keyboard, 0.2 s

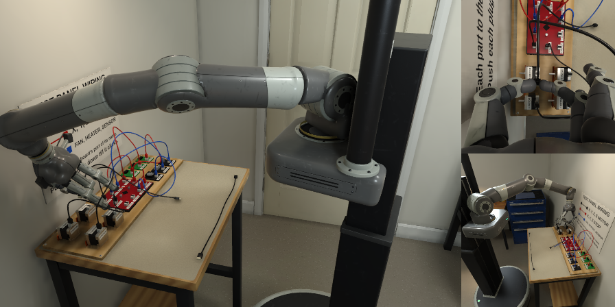R -441 572 888, 18 89 41, 96 -6 -29, 5, tips 0 -16 159, 30 95 176, 0 12 161, -30 95 176. Base. Camera 694, 0 45 89, 100 1 0

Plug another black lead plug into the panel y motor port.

> d6 f15 w2 e1 l1 x5 thumb 0 -2 2 index 0 -1 0 middle 0 2 3 ring 0 -2 1
